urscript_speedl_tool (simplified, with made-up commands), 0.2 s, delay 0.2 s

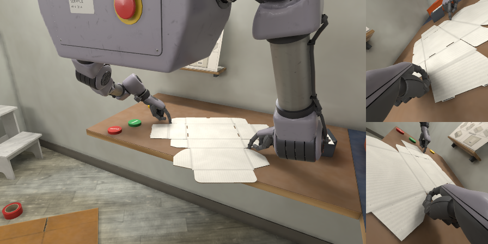R 320 521 837, 0 100 1, -50 -1 87, 0, tips 33 78 94, 26 109 122, 5 41 64, -11 37 59, -27 36 54. L -115 521 1115, 0 100 0, -98 0 -22, 0, tips 32 -78 94, 26 -107 122, 5 -40 64, -11 -38 58, -27 -36 54. Base. Camera 1350, 1 42 91, 100 -2 0

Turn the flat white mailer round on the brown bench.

right: speedl(in_tool([0.134, -0.091, 0.003, 0.01, 0.00, -0.48]), a=5)
right: rq_move(255)
right: set_thumb([0.000, 0.000, 0.000])
right: set_index([0.000, 0.000, 0.000])
right: set_middle([0.000, 0.000, 0.000])
right: set_ring([0.000, 0.000, 0.000])
right: set_little([0.000, 0.000, 0.000])
left: speedl(in_tool([0.028, -0.141, -0.003, -0.02, -0.01, -0.14]), a=5)
left: rq_move(255)
left: set_thumb([0.000, 0.000, 0.000])
left: set_index([0.000, -0.006, 0.000])
left: set_middle([0.000, 0.000, 0.000])
left: set_ring([0.000, 0.000, 0.000])
left: set_little([0.000, 0.000, 0.000])
set_base([0.000, 0.000, 0.00])
